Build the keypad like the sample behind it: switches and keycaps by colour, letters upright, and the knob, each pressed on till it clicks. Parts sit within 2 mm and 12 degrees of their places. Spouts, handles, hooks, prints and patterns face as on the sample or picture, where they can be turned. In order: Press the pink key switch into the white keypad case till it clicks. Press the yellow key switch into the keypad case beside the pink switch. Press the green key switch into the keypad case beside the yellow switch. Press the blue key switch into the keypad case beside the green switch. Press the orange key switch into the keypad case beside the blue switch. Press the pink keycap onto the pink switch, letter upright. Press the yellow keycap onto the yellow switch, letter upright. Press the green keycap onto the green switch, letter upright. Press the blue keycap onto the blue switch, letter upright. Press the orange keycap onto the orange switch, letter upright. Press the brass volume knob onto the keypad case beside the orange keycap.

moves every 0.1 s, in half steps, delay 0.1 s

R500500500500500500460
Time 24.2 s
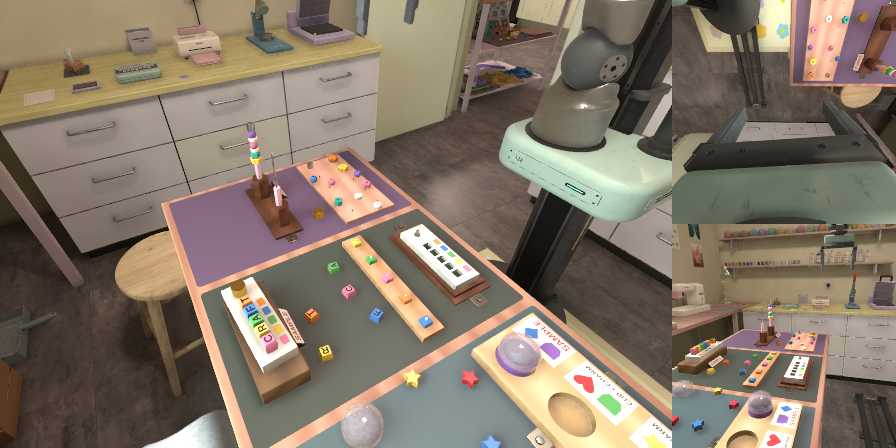C540 R525544454494599514417503444110e615462441

R500504490500500500460
R498510474500500500460
R496518452498500500460
R494526434498502498472
R494534420498502498500
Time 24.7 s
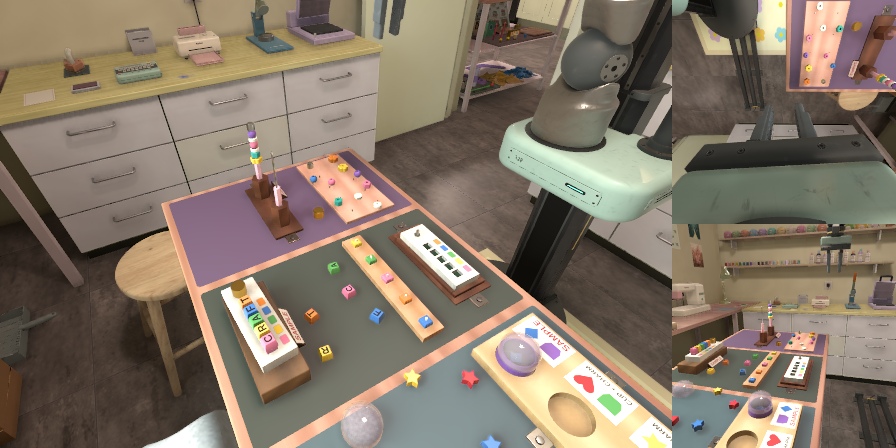C540 R524547445495599513417503445027e613463439

R494540410496502500500
R494540408496502500500
R492542406496502498500
R492544406496502498500
R494546408496502498500
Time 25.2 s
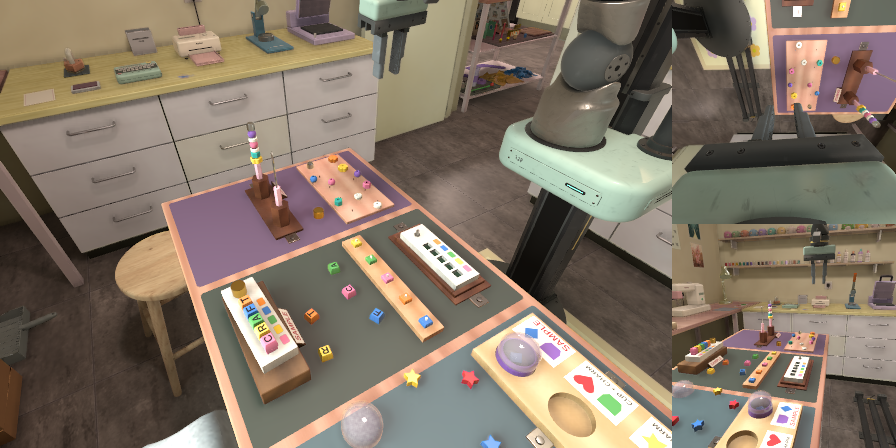C540 R522558422496599510416502446027e607464435

R494546408496502500500
R492548408496502500500
R492550410494502500500
R492554412494502498500
R494554414496502498500
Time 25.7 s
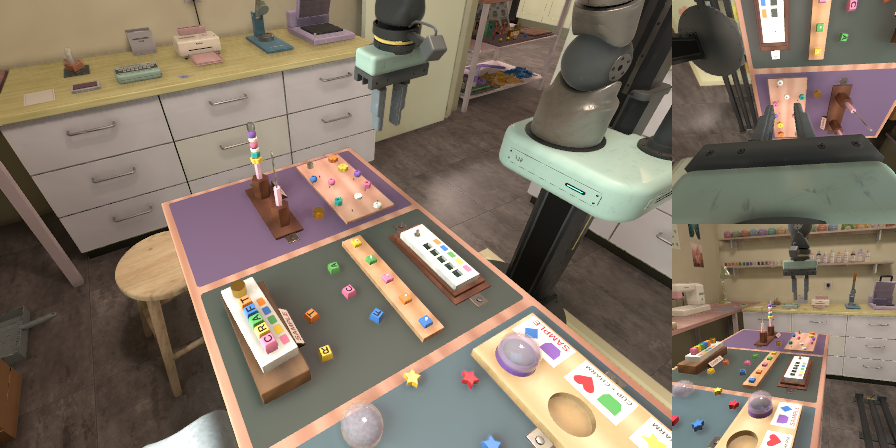C540 R520571396497600507415501448027e595468427

R494556414496502500500
R494558416496502500500
R494562416496502498500
R494566420496502498500
R494568422496502500500
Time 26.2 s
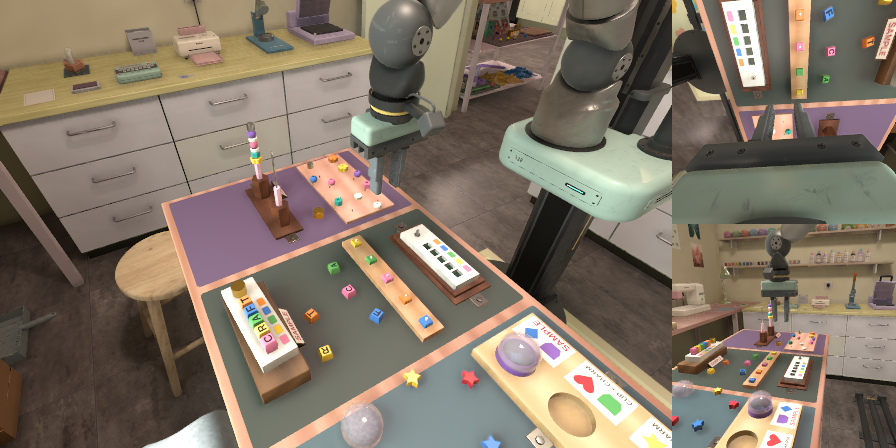C540 R519590370499600503414501450027e579480412

R496566430496502500500
R496562438496502500500
R496554450
R496544462498502500500
R498530476
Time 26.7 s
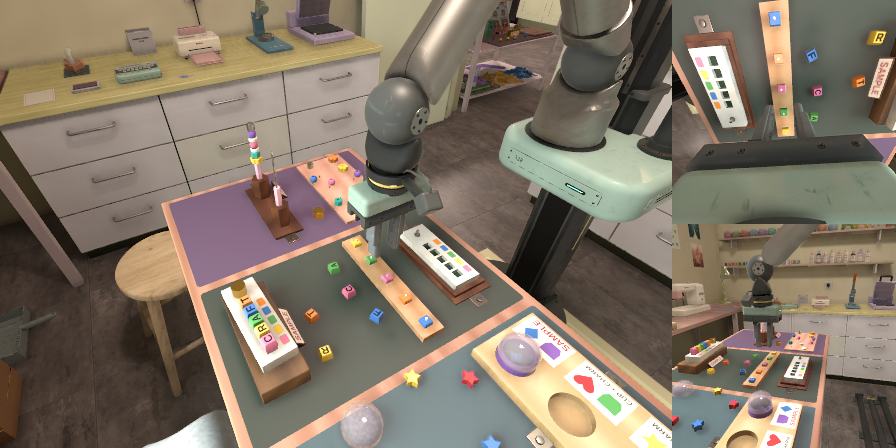C540 R518605356500600501413500451027e572489402

R500518486498500500500
R500510492
R500506498
R500504500
hold
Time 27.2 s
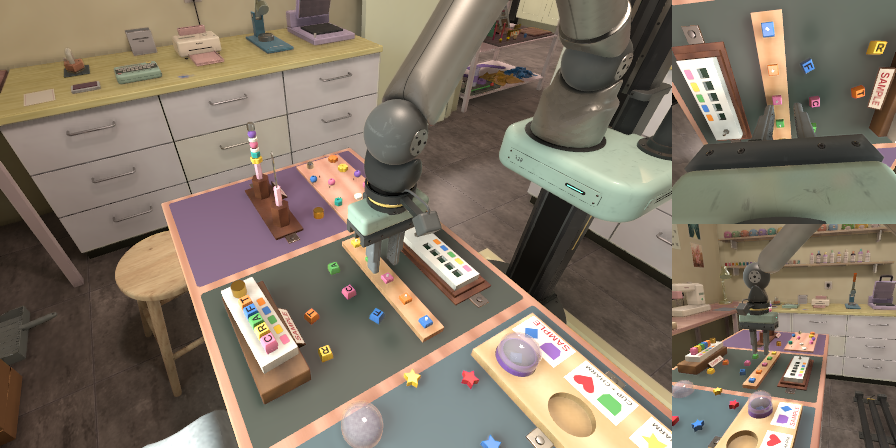C540 R517609353500600500413500451027e570493400

hold
hold
R506506504
R512516508
R512522508
R510526504
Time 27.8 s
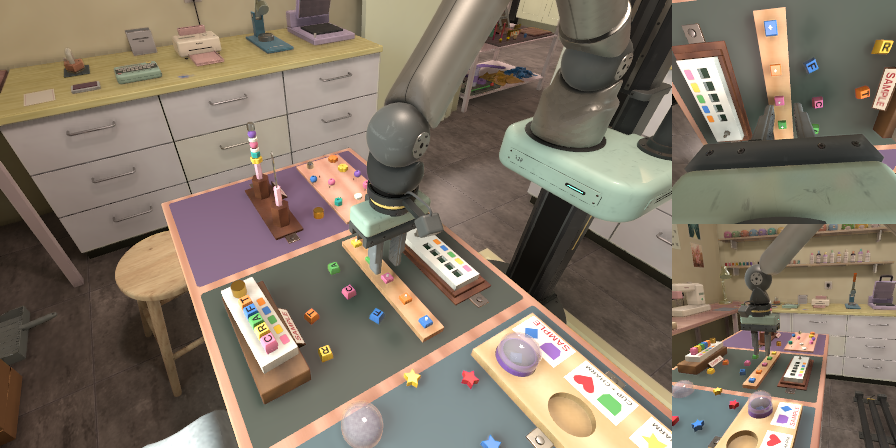C540 R519611354500600500413500451027e570493400

R506530502
R502530502
R500524500
R500516500
hold
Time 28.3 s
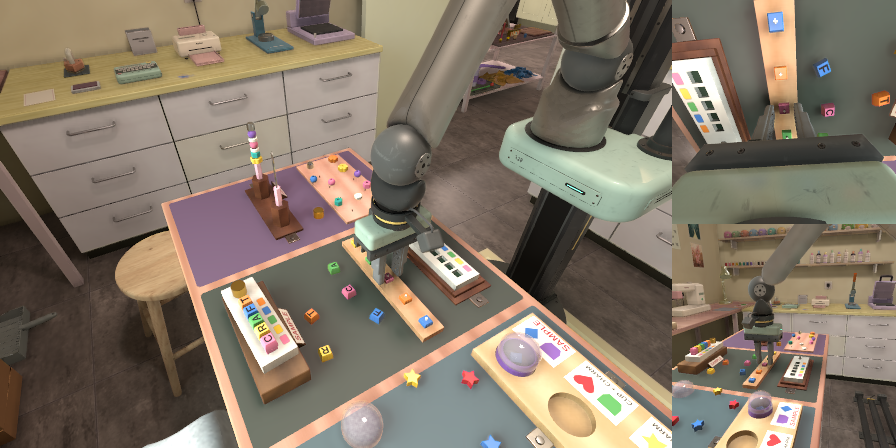C540 R520618354500600500413500451027e568496398

hold
R500500500500502500473
hold
hold
hold
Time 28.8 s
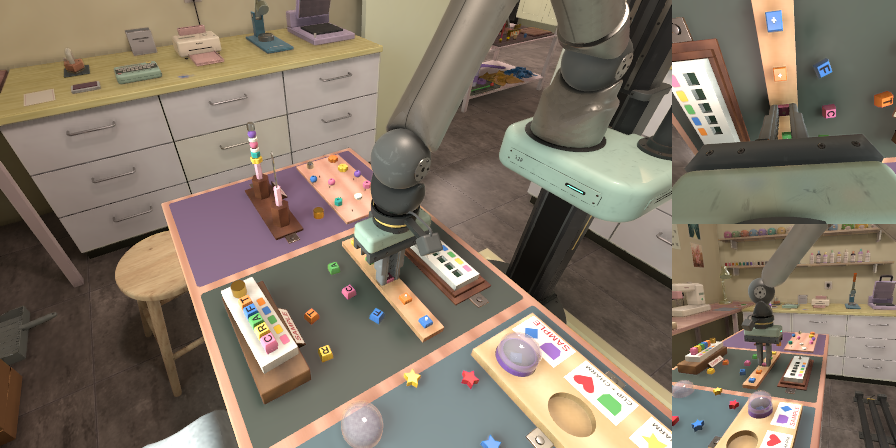C540 R520619354500600500412500452014e568497398

R500498500
R500486500
R504474500
R522468500
R546468500
R568474500
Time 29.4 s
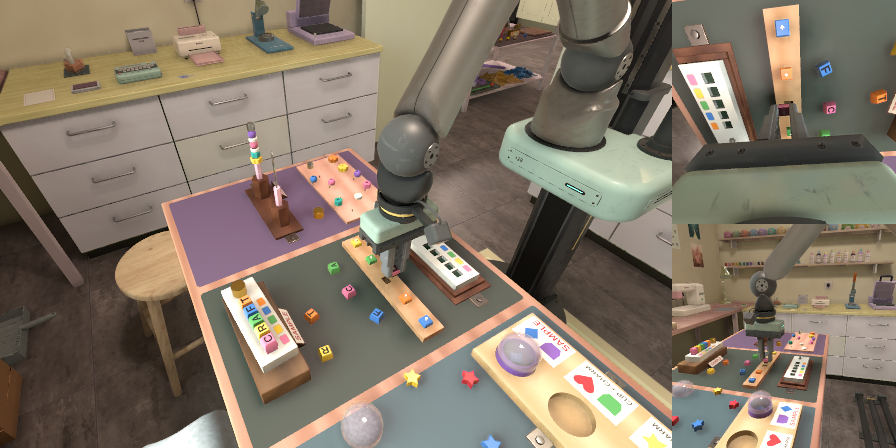C540 R523613354500600500412500452014e570493399

R582482502
R588490502
R584496502
R566502502
R544506500
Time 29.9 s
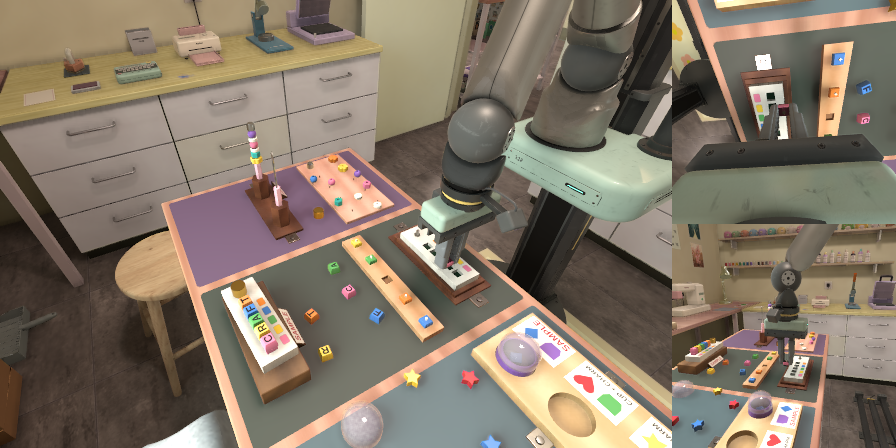C540 R546610355500600500412500452014e582483400

R522508500500498498500
R506506500
hold
hold
hold
R500512500
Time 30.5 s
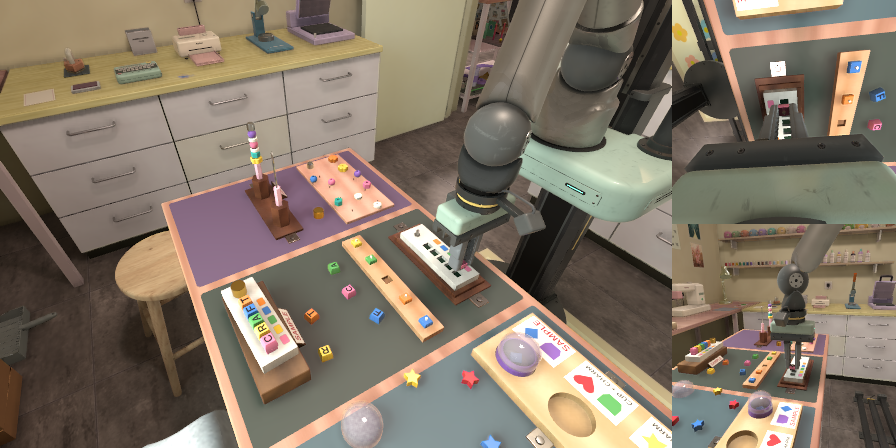C540 R550611355500600500413500451014e584482400

R500522500
R500524500
R500522500500500502500e498510484
R500522500e498510484
R500520500e494510488
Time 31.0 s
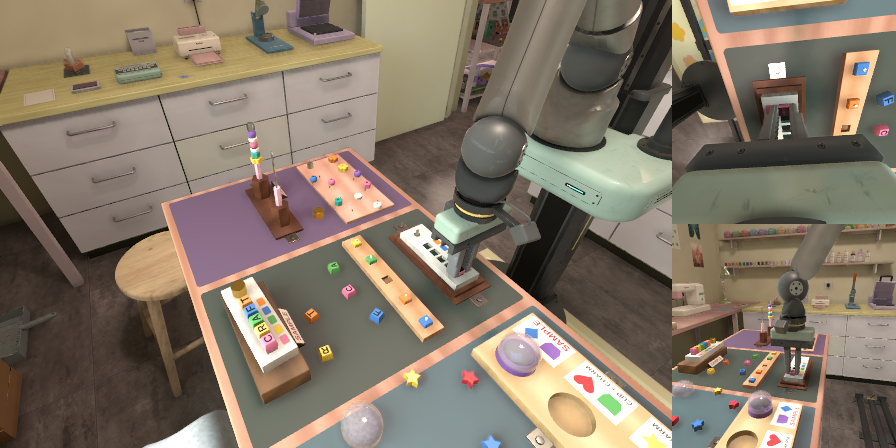C540 R550616355500600500413500451014e583485397

R500522502e492512492
Re494512492
hold
hold
R500512500
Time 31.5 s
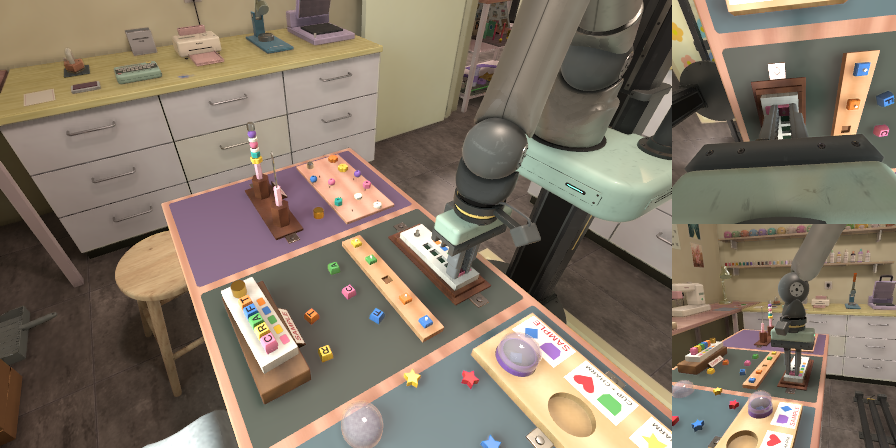C540 R550616355499600500413499451014e583485397

R500502500500500500510
hold
R500500500500500500500
hold
R500496500
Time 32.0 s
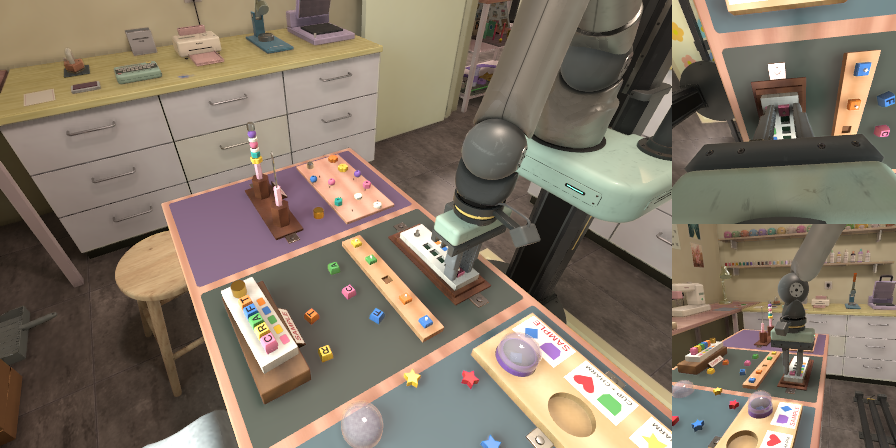C540 R550616355500600500413500451024e583485397

R500484500
R496474502500500500503
R476478512
R450488526
R426494538
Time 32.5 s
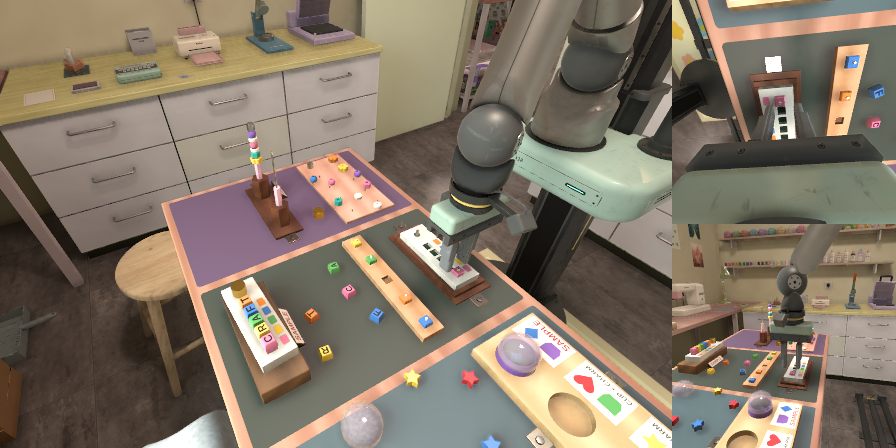C540 R544612358500600500413500451027e582483401

R414498544
R408500548
R406502548
R406506548
R410508546
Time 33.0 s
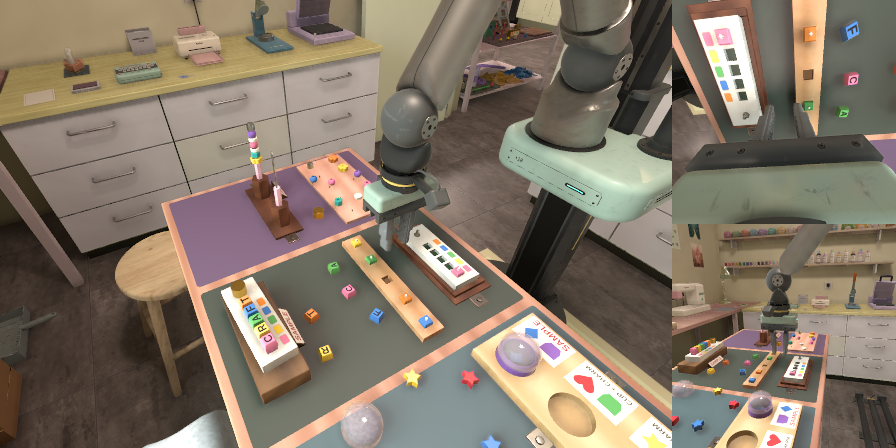C540 R521611369500600500413500451027e572487407

R430512536
R454514524
R476510512
R492506504
hold
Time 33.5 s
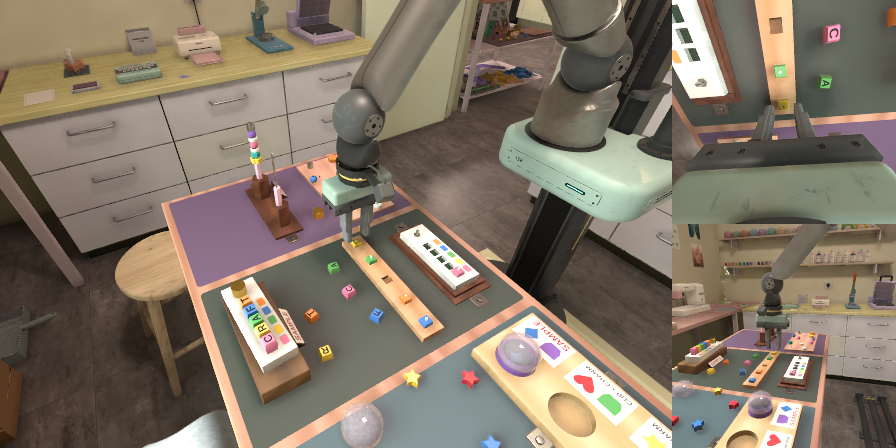C540 R507614376500600500413500451027e563493411

hold
hold
R502512498
R502524498
R502522500
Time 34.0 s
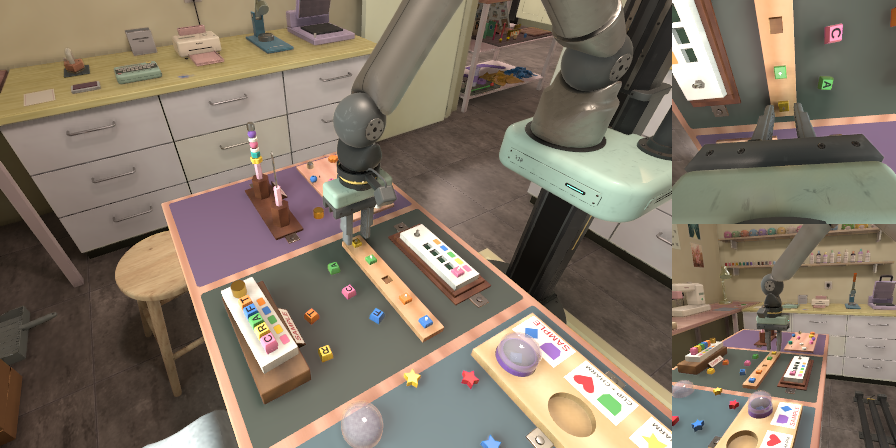C540 R508616376500600500413500451027e563494411

R500514500
hold
hold
R500500500500500500472
hold
